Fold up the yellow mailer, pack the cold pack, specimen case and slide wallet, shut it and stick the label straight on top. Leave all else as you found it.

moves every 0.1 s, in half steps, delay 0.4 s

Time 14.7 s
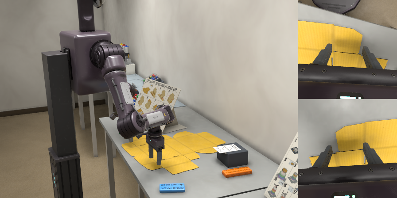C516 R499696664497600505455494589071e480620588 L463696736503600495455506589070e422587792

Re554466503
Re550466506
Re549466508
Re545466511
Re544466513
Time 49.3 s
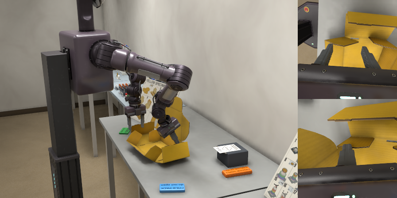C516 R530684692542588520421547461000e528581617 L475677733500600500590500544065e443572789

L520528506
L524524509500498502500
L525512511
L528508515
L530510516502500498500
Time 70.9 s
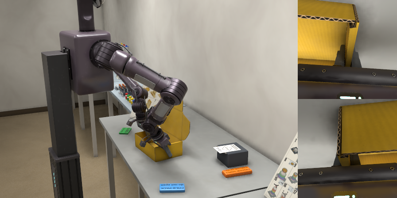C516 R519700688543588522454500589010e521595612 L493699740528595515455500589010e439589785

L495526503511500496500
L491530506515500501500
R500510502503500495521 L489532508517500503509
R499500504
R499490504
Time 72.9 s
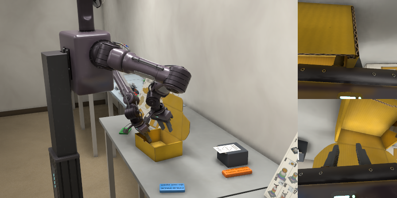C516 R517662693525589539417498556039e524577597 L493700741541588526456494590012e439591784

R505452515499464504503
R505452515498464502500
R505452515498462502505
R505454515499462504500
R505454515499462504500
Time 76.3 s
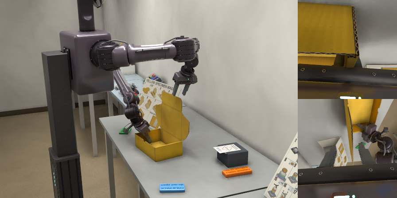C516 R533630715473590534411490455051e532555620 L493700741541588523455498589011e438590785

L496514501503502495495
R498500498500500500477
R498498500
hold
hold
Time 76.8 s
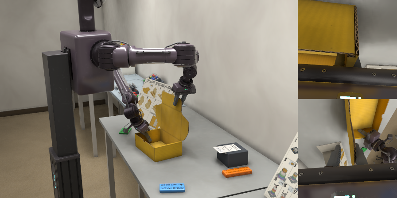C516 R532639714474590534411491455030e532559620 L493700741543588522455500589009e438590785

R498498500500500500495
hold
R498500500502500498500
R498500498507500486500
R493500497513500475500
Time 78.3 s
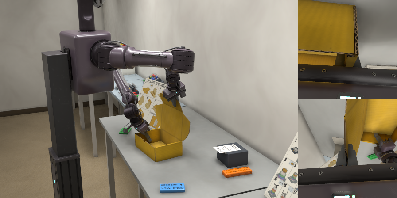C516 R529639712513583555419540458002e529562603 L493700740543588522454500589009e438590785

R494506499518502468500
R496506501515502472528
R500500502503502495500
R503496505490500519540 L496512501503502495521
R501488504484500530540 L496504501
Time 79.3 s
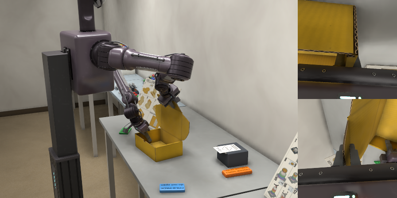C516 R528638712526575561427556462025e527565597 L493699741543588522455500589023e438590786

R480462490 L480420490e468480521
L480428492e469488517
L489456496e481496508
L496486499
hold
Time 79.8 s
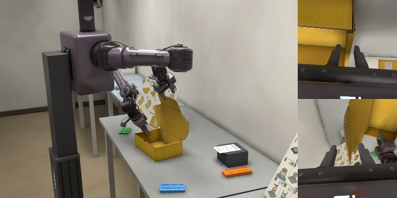C516 R520623707523577559424552461050e526557596 L490685739545587522455500589030e433585790

hold
hold
hold
R496498501 L496500499
R496498501
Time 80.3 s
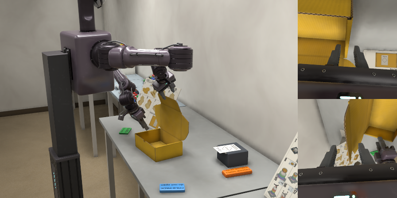C516 R520623708523578559424552461050e526557596 L489680738544587522455500589030e431584791

hold
R498498498 L498500498
hold
hold
R496510454490490500500e484494464
R495522407482480500500e464492424 Le502500498
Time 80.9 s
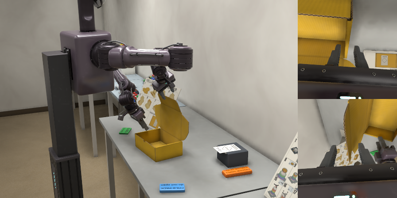C516 R520623708523578559424552461050e527557596 L488680738544587522455500589030e431584791

R495526387480478500500e453498412
R495526387480478500504e442504418
R497524390482476500500e438502421
R496528393480476502510
R496532395480476502500
R497538396482474502506
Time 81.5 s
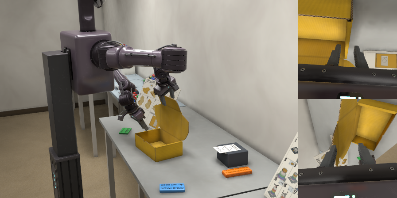C516 R519628686514585550431545443050e516557578 L488680738544587522455500589030e431584791

R495548401482474504500
R495558407482474504506
R496568415482474504500
R496574421482474504506
R496578423485474505500
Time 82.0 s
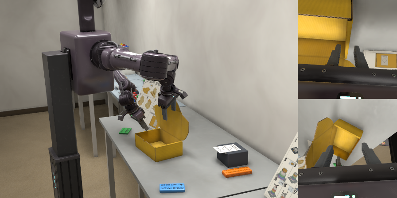C516 R519639657502593537447532422066e498559562 L488680738544587522455500589030e431584791

R496578421485474505505
R494576422485474505500
R494576422485474507500
R496576423487474507500
R496574423487474507500
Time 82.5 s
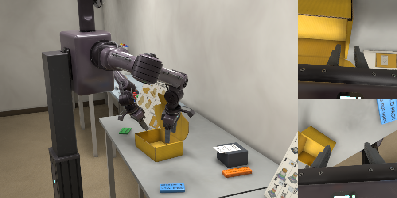C516 R518659635490597521467517407083e495560560 L488680738544587522455500589030e431584791

R496574423488474509500e534512524
R495570429489476508500e537514529
R499542455493484506500
hold
hold
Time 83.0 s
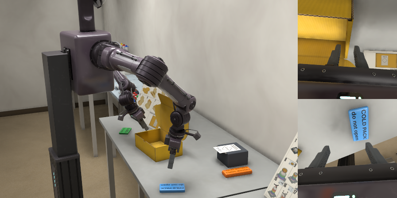C516 R517681613478597505490503401083e501563563 L488680738544587522455500589030e431584791

R496496501
hold
hold
R496536503500502498500
R497568505
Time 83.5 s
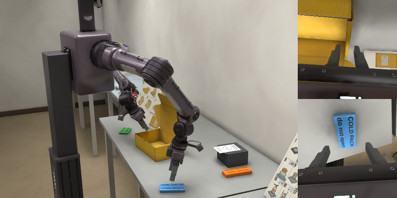C516 R517686607475597501497500400083e504564566 L488680738544587522455500589030e431584791

R496566503
R498548502500500498497e517530523
R496532501
R496520501
R498508502 L496498501
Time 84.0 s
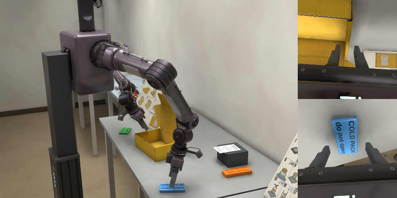C516 R517697608476597501497500400083e509569571 L488680738544587522455500589030e431584791

R498502500500500500497
hold
R498498500500500500497
hold
R498498500500500500497
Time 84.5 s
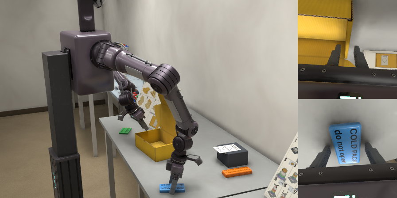C516 R516703608476597501496500400077e510572573 L488680738544587522455500589030e431584791

hold
R496498501500500500497
hold
R498498500500500498497
hold
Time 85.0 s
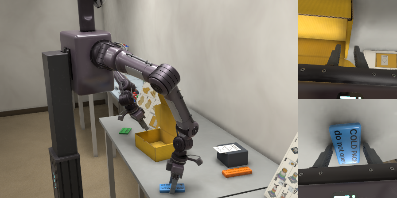C516 R517703608476597501496500400071e510572573 L488680738544587522455500589030e431584791

R498498500500500500497 L496498503
hold
R498498500500500500497
L498500500
R498498500500500500497
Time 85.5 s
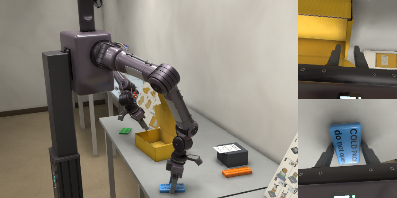C516 R516703608476597501496500400062e510572573 L488680738544587522455500589030e430584791

hold
R497474505 L478500492
R496430511500504498500 L446500475e496504499
R494410528495520495500 L423498463e500502498
R486420550491544494500 L416498458e509500496
R485438566490560492500 L435500471e515498493
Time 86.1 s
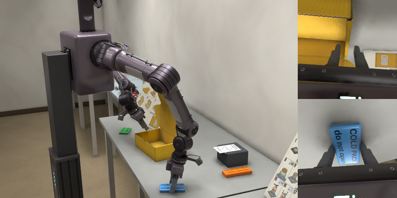C516 R516701608476597501497500400058e509571572 L487680737544587522455500589030e430584791

R487448574492564489500 L469500488e509500494
R487452576492566489500 Le500502498
R487452576492566491500
R485450577494566493500
R484450577496568493500
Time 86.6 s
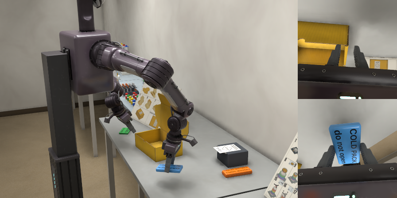C516 R514681622484599503457495410058e505565567 L470680729545587523455500589030e432584791

R483452575498568490500
R483452575498566492500
R484460577501568494500e545508560
R484478581503568493500e550510573
R485496583503568493500
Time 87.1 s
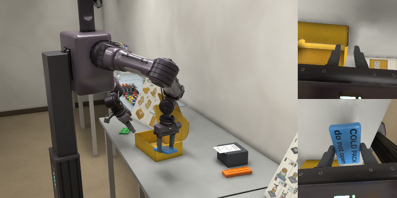C516 R511668642495600505412497453058e511567573 L470680729544587522455500589030e432584791

R485512583505566493500
R483522583507566494500
R481524586509568494500
R481522586509568494500
R483522583511566496500e508536596
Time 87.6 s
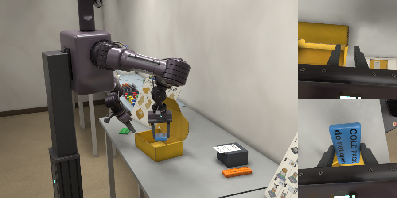C516 R508664665505600507401504514058e524572593 L470680730544587522455500589030e433584791

R485524583513566495500
R487524583513566495500
R502526579513556495500
R533528571510538498500
R541522549506520499500
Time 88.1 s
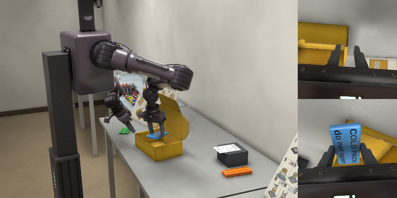C516 R504671688515598510429504570058e527583620 L470680730544587522455500589030e432584791

R521510520
hold
R499498496502500500500
hold
hold
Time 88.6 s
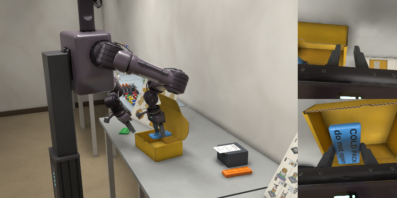C516 R509678704521597510454500589058e525589632 L470680730544587522455500589030e432584791

hold
hold
R501498496 L499500496
hold
hold
hold
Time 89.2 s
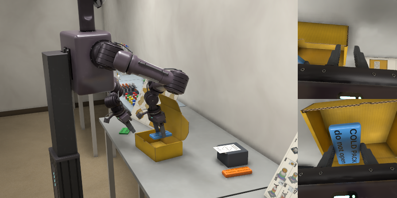C516 R509678704521597511454500589058e525589632 L470680730544587522455500589030e432584791

R497514496
R497534496500502498500
R497554496e491516508
R498568498e489520508
R498574498e485524507
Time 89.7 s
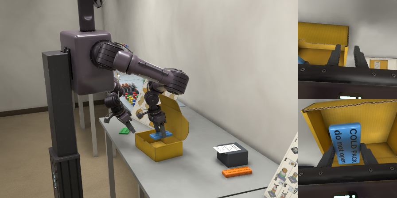C516 R509679704521597511454500589058e524590631 L470680729544587522455500589030e432584790

R497570496
R500548498 L500500498
R498528498
R498514498
R498510498500500500513
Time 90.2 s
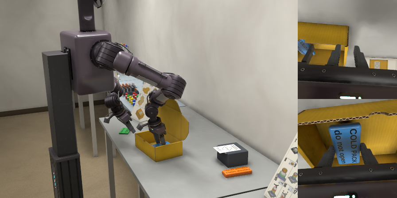C516 R509697704522597510455501589058e521596633 L470680729544587522455500589030e433584790

hold
hold
hold
R500500498
hold
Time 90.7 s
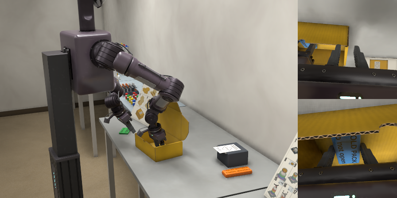C516 R509702704522597511455500589062e520598634 L470680729544587522455500589030e433584790

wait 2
R500446498e515478493 L491482526506524511500
R497394496e526462486 L485466554511550524500e449430539
R490382492e524460487 L481458565512560526500e413426541
R482398481e518468488 L479460566511560524508e391446533
R490428461e516474470 L481460565509562523500e383458518
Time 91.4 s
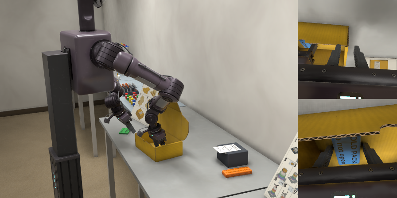C516 R509701703522597510455501589071e521596633 L470680730544587522458499591030e432581792

R509462437500502500500e512478442 L481460563509564523519e399460507
R544486417500506500500e510474412 L485460563508564519500e418458499
R572502407500506500500e502470395 L486466560506564517524
R582508405500506502500e493466391 L484488561504564518500
R583506407500506500500 L484508561501564516511
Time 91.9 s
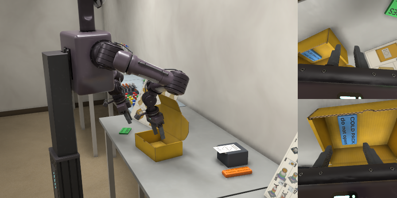C516 R507676698522597511455500589071e526588624 L466669748532594509515486598030e403565800

R583504407500506500500 L482530561499566513500
R581506407500506500500 L482544559496566511511
R583506409500506500500 L481548557496566509500e519510502
R585506407500506500500 L483548557495566507503
R583506407500506500500e476474452 L483548557493566506500
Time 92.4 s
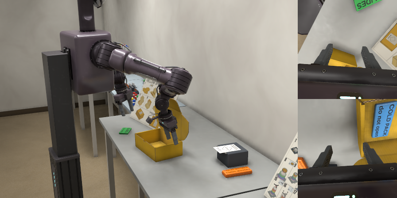C516 R529677670522597509461500592071e523579595 L461667767517598495575491566070e391560798

R583506407500506500500e480476463 L484548559491566504500
R583506409500506498500 L484546561488566502500e550520504
R581506411500506498500 L483544555488562501500e551522501
R582508422500506500500 L489526533494538499500e535516501
R588510441500506500500
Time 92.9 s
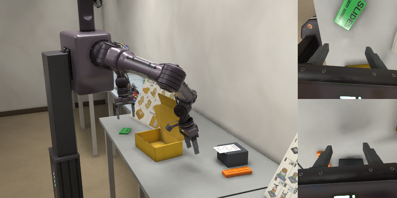C516 R553679645522597508466500594071e515572579 L457680783503598482600499509084e399563799

R592514483500506500500 L498498500500502500500
R597518523500506498500
R600524548500506498500
R594522556500506500500e547534619
R555510539
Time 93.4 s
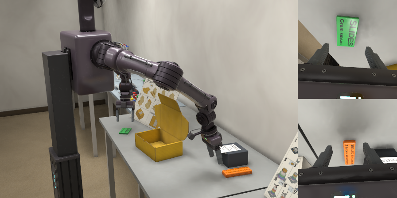C516 R577682628523597507471500596071e516572580 L455686791496597476598499480084e405566800

R517498515500502498500
hold
R495498497 L495496495
R498500498
R498506500 L500504500
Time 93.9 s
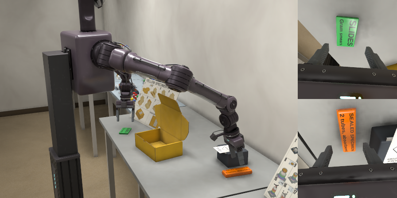C516 R596686638523597506475500597071e525578600 L456687792495597476598500480084e405566800

R498532502 L498520500
R497556505 L496538499502500502500
R495562503 L496546499
R496550499 L496546501
R495528497 L496540499
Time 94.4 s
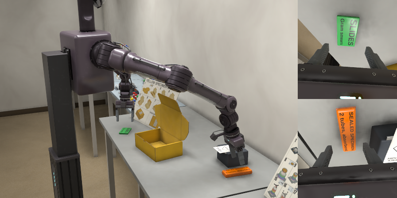C516 R596687638523597506475500597071e525580602 L455687791496597476598499480084e406567800

R496508499500502498497 L497534496500500500497
R498508500 L498526498
R498516498500500500500 L498516498
R498512498 L500506500
R498502498500500500497
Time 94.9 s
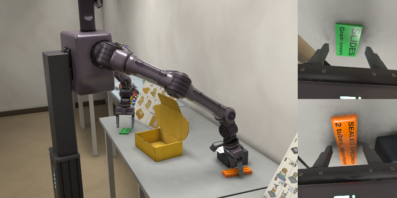C516 R596700638523597506476500597071e524587608 L454699791495597477598501480084e412573798

L498498498500500498497
R495496497500500500497
L498498498500500500497
R498498498500500500497
L500500498500500500497
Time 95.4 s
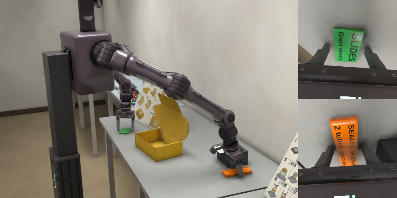C516 R596703638523597506476500597066e524589611 L454703791495597477598501480078e413574798

R498498500500500500497
L498498498500500500497
R498496498502500500497
L498498500502500500497
R495498497500500500497
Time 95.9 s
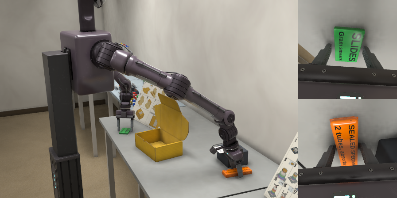C516 R596703638523597505476500597057e524589611 L454703791495597476598500480072e413575798

L500498498500500500497
R498498498500500500497
R498498500 L498498498500500500497
R498498500500500498497
L498500498500500500497
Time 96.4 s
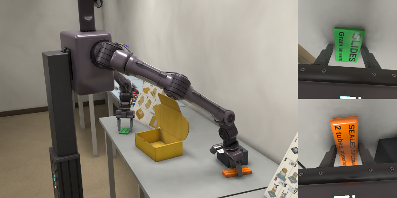C516 R595703638523597506476500597051e524589611 L454703791495597477598500480063e413574798

R495498497500500500497
L500498498500500500497
R496482499 L500480498500498500500
R491450498 L502442500
R479432488e504452442 L508426498504484501500
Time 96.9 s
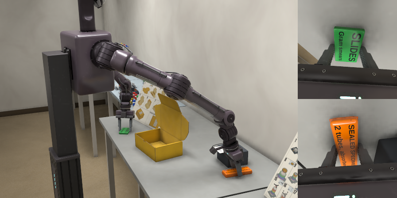C516 R596703638524597506476500597045e524589610 L454703791495597477598500480058e413574798

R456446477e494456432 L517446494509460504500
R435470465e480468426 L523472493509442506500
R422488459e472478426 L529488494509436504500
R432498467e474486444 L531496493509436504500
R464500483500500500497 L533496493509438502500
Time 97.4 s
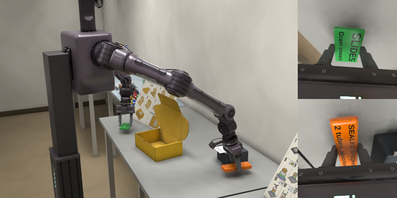C516 R592693637524597506476500597045e523580597 L456692791496598478599502490057e406569799

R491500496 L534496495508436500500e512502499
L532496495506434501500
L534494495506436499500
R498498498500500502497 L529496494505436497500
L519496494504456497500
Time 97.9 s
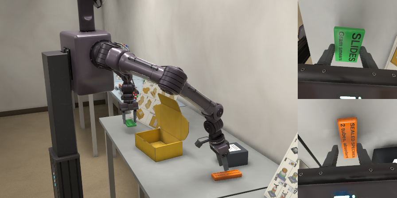C516 R578691630524597506476500597042e518577585 L464689789503599487588503547057e407570799

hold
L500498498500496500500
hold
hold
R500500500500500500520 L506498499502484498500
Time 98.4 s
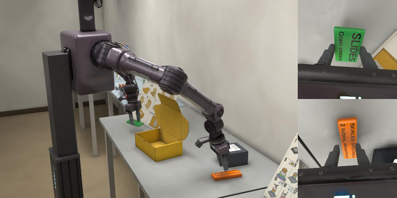C516 R578691630523597506476500597036e518577585 L472688788509599495554499584057e408571799

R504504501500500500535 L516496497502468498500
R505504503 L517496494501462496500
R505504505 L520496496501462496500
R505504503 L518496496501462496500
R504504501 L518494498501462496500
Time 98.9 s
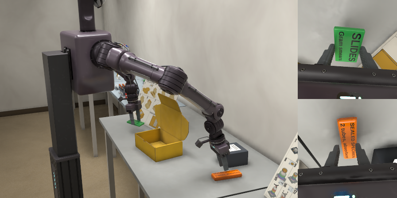C516 R578691630523597506476500597036e518577586 L473688788510599496546499589057e408572799

R505504503 L518494496501462494500
R505504505 L519496494501462494500
R505504503 L517496494501462494500
R504506501 L520496496498462492500
R502512502 L518496496498464492500e514502499
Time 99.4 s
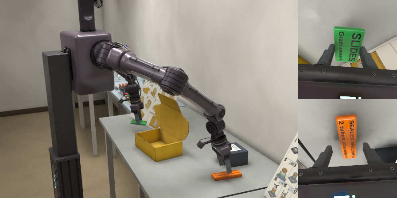C516 R580693631523597506476500597071e519578588 L479687787515599502507497600057e409574798

R500518500 L518496498498464492500
R498524500 L518494498498462492500
R498528498500500498497 L516496497498464492500
R498526500 L509496496499480496500
R498522498
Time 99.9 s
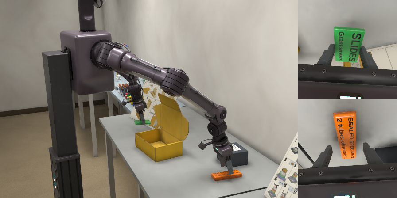C516 R582695632523597506476500597071e520581591 L484686786519598507475498597057e411575798

R498510500
hold
R498498498500500500497
hold
R498498498500500500497
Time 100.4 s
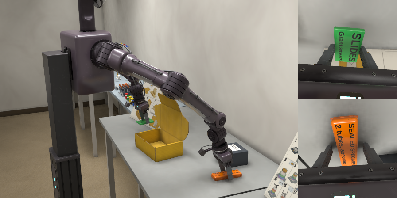C516 R582703632524597506476500597068e520584594 L487686786521597510456500590057e412577797

hold
R498498498500500500497
hold
R498498500500500500497
hold
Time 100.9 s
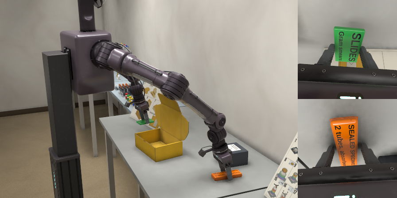C516 R582703632524597506476500597062e520584594 L487686786521597510456500590057e412577797

R498498500502500500497
L496498501
R498498498500500500497
hold
R498498498500500500497
